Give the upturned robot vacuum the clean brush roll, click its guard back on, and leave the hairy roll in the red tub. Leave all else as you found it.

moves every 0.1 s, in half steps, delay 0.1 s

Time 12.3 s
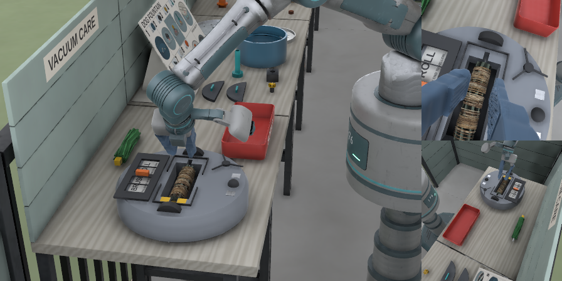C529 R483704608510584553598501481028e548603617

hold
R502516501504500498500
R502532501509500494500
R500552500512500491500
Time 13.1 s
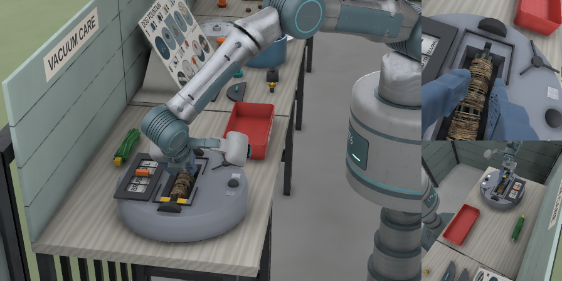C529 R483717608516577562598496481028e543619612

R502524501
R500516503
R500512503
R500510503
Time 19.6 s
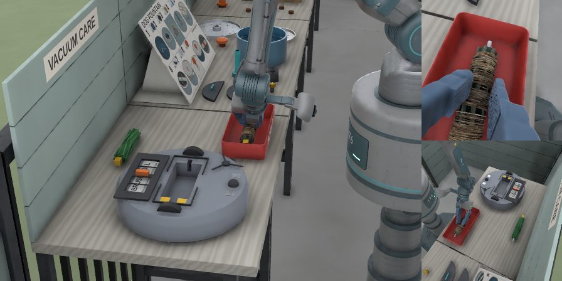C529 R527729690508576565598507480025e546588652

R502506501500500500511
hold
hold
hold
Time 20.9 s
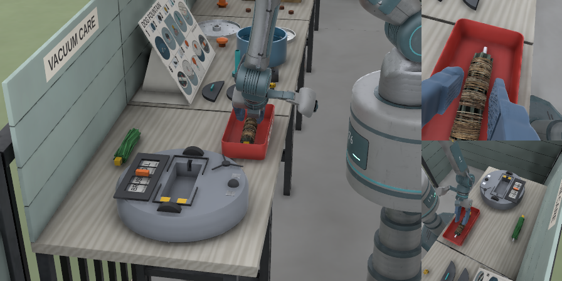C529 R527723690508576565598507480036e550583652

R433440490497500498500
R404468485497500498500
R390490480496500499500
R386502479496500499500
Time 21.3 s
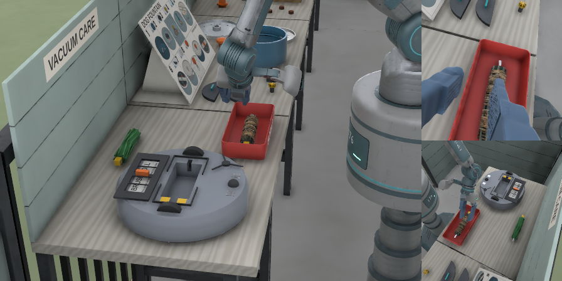C529 R514709688508577563598505480036e556577653

R386502479496498499500
R386504479494498501500
R386504479494498501500
R386502479494498501500
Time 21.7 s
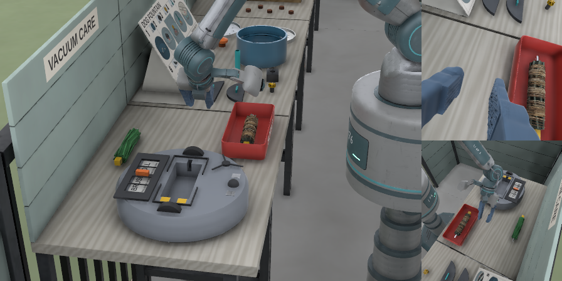C529 R489709683510580560598503480036e547587653

R386502479494498501500
R386504479494498501500
R386504479494498501500
R393504480496498499500
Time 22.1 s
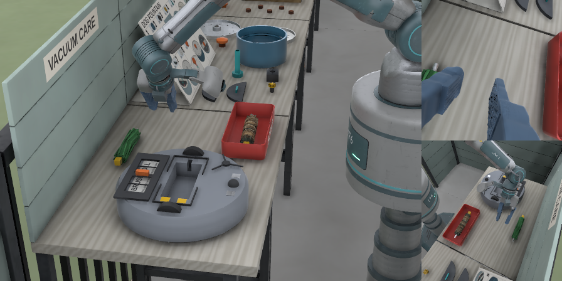C529 R465709678510582556598501480036e536603652

R405504484497498500500
R430504487498498503500
R456502492
R480500497
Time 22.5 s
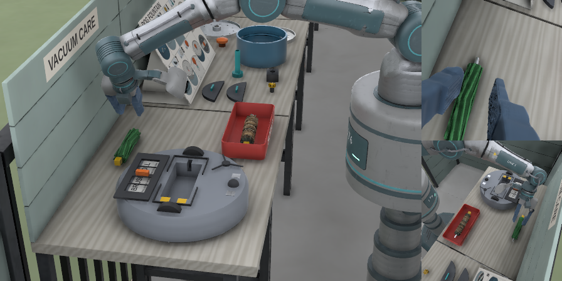C529 R444710674511584553598499481036e527625651

hold
R502502501500500500500
hold
hold
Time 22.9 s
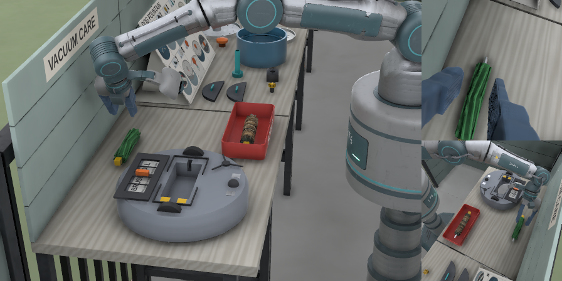C529 R441710674511584553598500481036e526630651

hold
hold
R506500499
hold
R506500499
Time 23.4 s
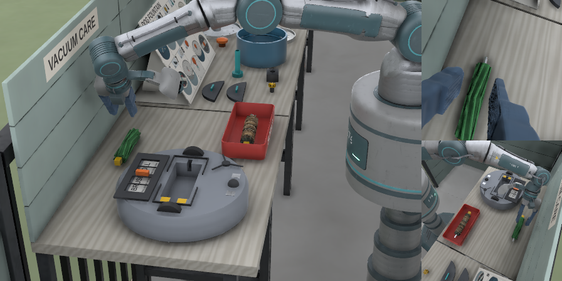C529 R441710674511584553598499481036e526630651

hold
hold
R504516501
R506534502
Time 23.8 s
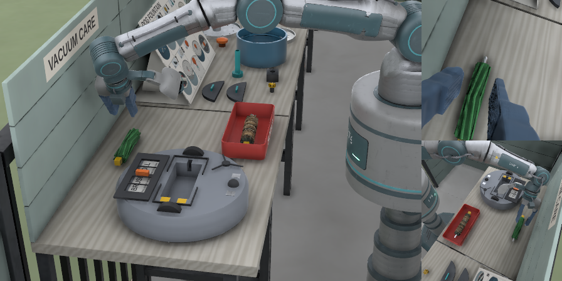C529 R442710674511584553598500481036e526630651

R506558502502500501500
R507570500
R507568500
R504556501
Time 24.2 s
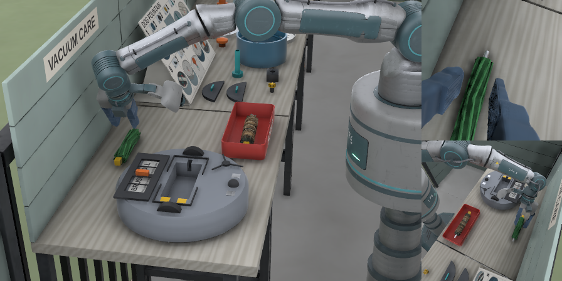C529 R442721674510584554598500481036e525635650

R502540501
R503528500
R503520500
R502516501
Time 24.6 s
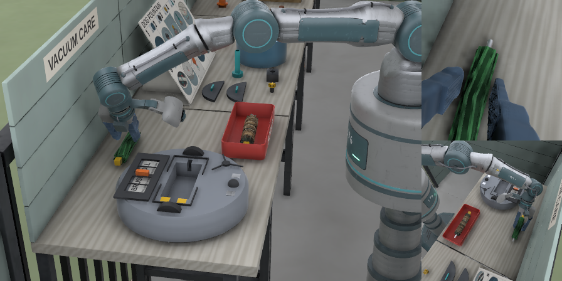C529 R442730674510584554598500481036e524642650

hold
R504504501
hold
R504500498500500500478
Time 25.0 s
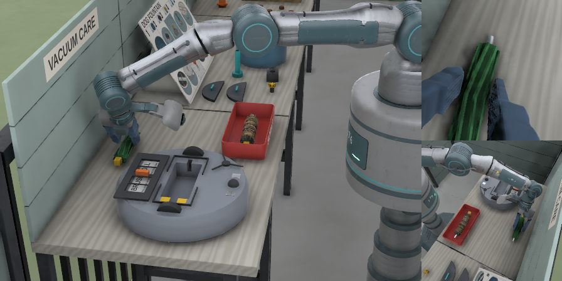C529 R442732675510584554598500481036e524644651

hold
R504500501
hold
hold
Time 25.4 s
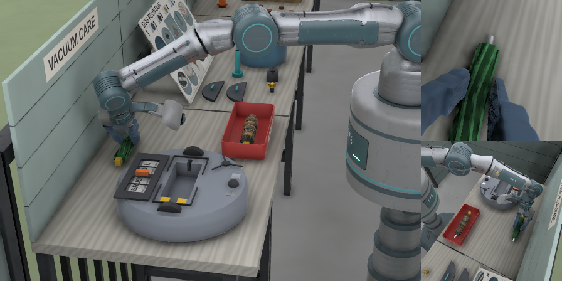C529 R442732674510584554598500481028e524645650

hold
hold
hold
R504486501
R504464501
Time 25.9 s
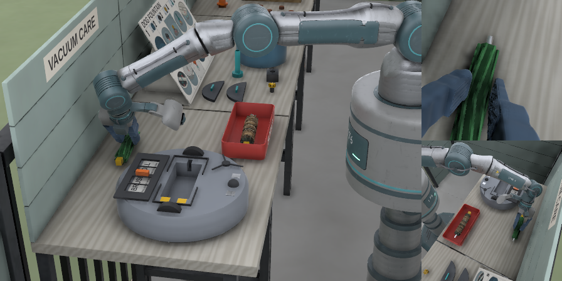C529 R442732674510584554598500481026e524644651

R503434500
R504412498500500503500
R508400493
R516402482500500500500
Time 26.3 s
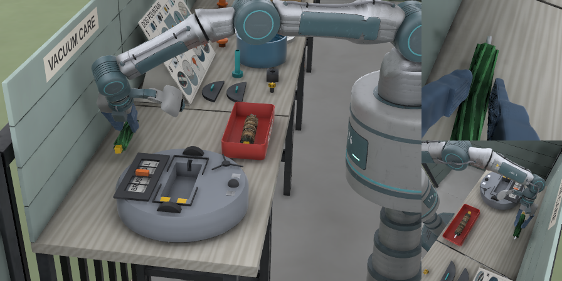C529 R442719674510584554598501481026e525634651

R537436448500502497500
R556476412
R565498396501500496500
R568502393
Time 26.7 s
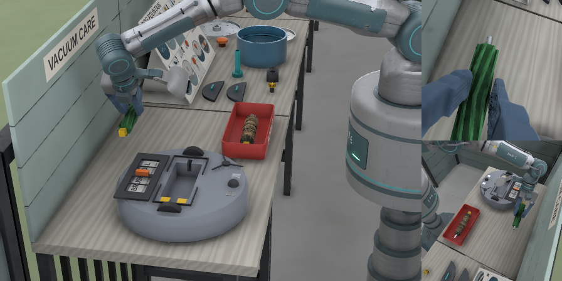C529 R448706664510584553598500481026e530619645

R566502395
R566502395498502496500
R566504395
R566504395498502496500
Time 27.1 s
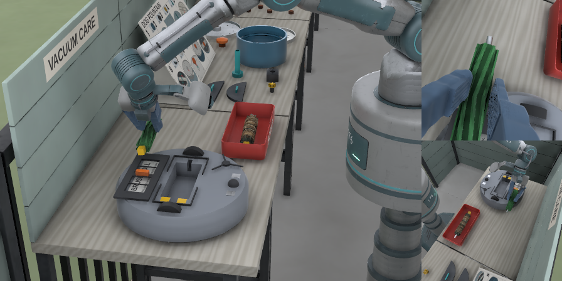C529 R462706641512584554598498481026e536611633

R565504396
R564504398498500496500
R556508409498500493500
R547516428496502492500
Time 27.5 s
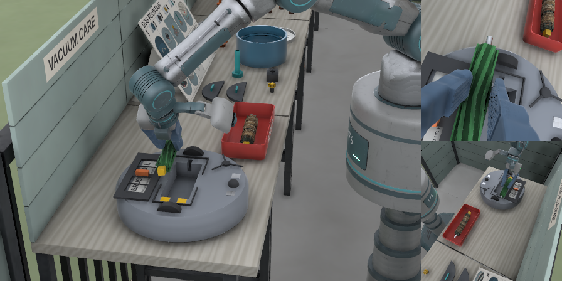C529 R476706618514584553598496481026e543608622

R526522459497502490500
R508522489497500490500
R500516503
hold
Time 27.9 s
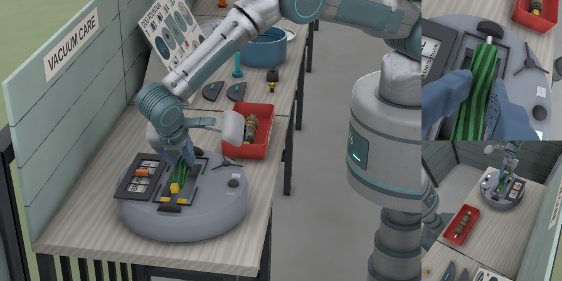C529 R482710608520583552597489480026e543613616

hold
hold
hold
R501502506
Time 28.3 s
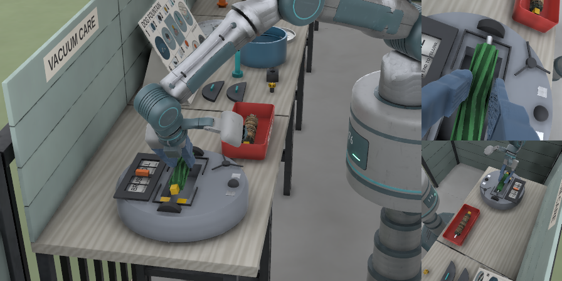C529 R482711608520583551597489480026e543613616

R500502507
hold
R500500503
hold
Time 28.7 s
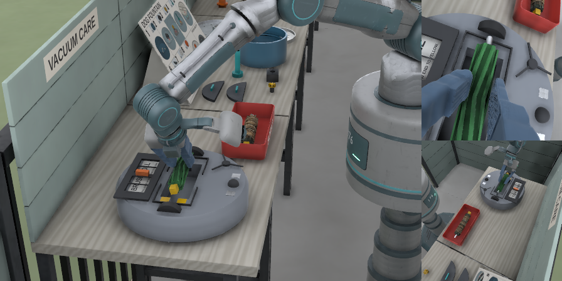C529 R482711608520583551597489480026e543613617

hold
R502508501499504494500
R502516501500508490500
R500520503500506490500
R503518502499502492500
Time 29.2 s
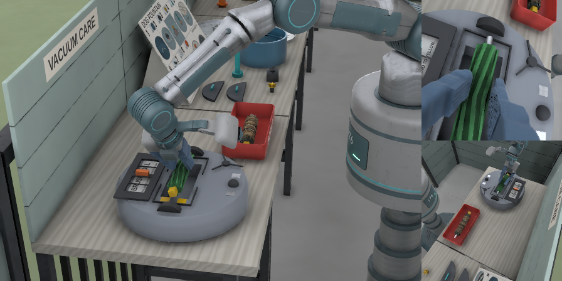C529 R482713608526582551596484477026e541618617

R503512502
R500508503
R498504503
R496504505500500503500
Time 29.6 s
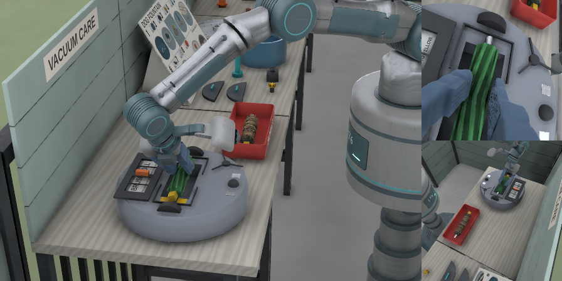C529 R481716608528582550595481477026e539622617

R500504503502500517500
R506506502506500532500
R509508502507500540500
R510510500507500538500
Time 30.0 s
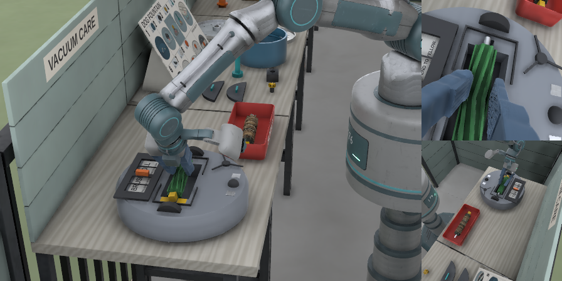C529 R481717608516583553597497476025e542616616

R507512500503500522500
R506512502
R503516502500496500500
R503518502500492500500
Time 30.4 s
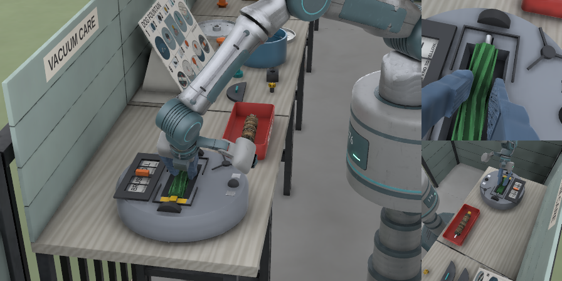C529 R483719608504584555597511476024e546610614

R502516504500492500500
R502514504
R500512503
R500510503501496498500
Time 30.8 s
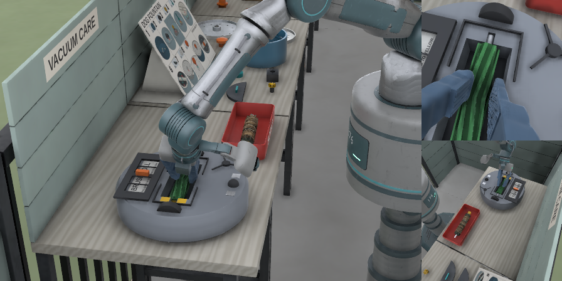C529 R483722608502584555597511479024e546610613

hold
hold
R502500501500500500500
hold
hold
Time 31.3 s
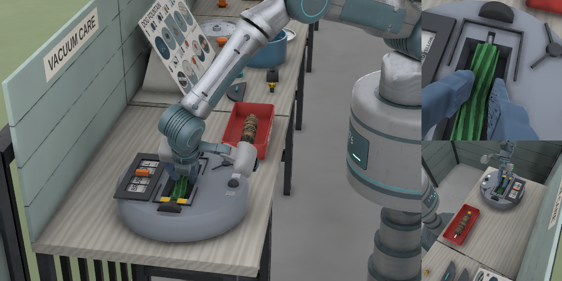C529 R483722608502584555597511479023e546611613

hold
R502500504500500500510
R502500504500500500505
hold
hold
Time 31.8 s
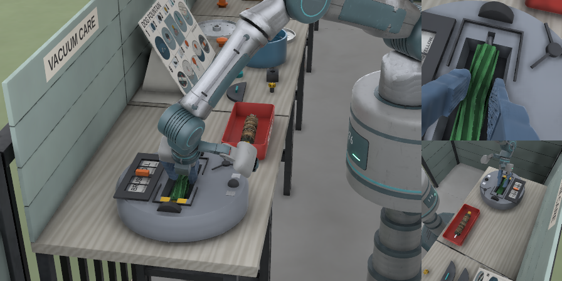C529 R483722608503584555597511479034e546611613

hold
hold
R502496501500498500500
R503486502
R504470501
